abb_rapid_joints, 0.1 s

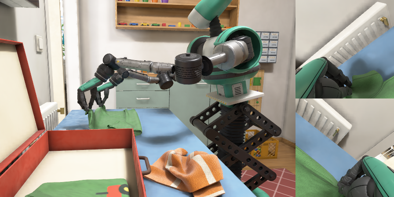R joints 58 28 -42 86 23 -69 36, 680 -158 52, 11 0 -99, 99 1 11, 0, tips 15 43 124, 21 51 126, 5 50 126, -13 47 122, -28 49 109. L joints 86 30 -71 73 47 -67 44, 711 146 99, 0 0 -100, -100 -1 0, 0, tips 16 -41 125, 22 -54 127, 4 -50 125, -12 -47 122, -28 -49 109. Torso joints 160. Base. Camera 578 1138 304, -12 -98 -17, -99 13 1
T_ROB_R: MoveAbsJ [57.5,28.1,-41.8,86.4,22.8,-68.6,36.2], vmax, fine, tool0;
T_ROB_R: g_MoveTo 0.0;
T_ROB_R: Set_thumb [14.7,42.9,123.8];
T_ROB_R: Set_index [21.2,50.7,125.7];
T_ROB_R: Set_middle [5.1,49.7,126.2];
T_ROB_R: Set_ring [-12.7,46.8,121.7];
T_ROB_R: Set_little [-27.6,49.0,109.1];
T_ROB_L: MoveAbsJ [85.6,30.4,-70.6,72.9,47.1,-66.7,43.8], vmax, fine, tool0;
T_ROB_L: g_MoveTo 0.0;
T_ROB_L: Set_thumb [15.7,-41.1,125.3];
T_ROB_L: Set_index [22.2,-53.8,126.7];
T_ROB_L: Set_middle [4.2,-50.3,124.6];
T_ROB_L: Set_ring [-12.3,-46.6,121.5];
T_ROB_L: Set_little [-27.8,-49.1,109.4];
Set_torso [160.1];
Set_base [0.0,0.0,0.0];

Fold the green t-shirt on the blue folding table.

T_ROB_R: MoveAbsJ [56.4,28.9,-41.6,88.3,21.9,-68.2,37.1], vmax, fine, tool0;
T_ROB_R: Set_thumb [20.3,80.5,101.9];
T_ROB_R: Set_index [18.4,26.7,113.7];
T_ROB_R: Set_middle [5.1,37.6,119.1];
T_ROB_R: Set_ring [-12.6,47.0,121.7];
T_ROB_R: Set_little [-27.7,49.2,109.0];
T_ROB_L: MoveAbsJ [85.5,30.6,-70.5,73.4,47.2,-67.0,43.9], vmax, fine, tool0;
T_ROB_L: Set_thumb [20.4,-83.4,100.8];
T_ROB_L: Set_index [18.2,-27.6,113.5];
T_ROB_L: Set_middle [4.9,-40.2,118.6];
T_ROB_L: Set_little [-27.6,-49.6,109.4];
Set_base [0.1,0.0,0.0];
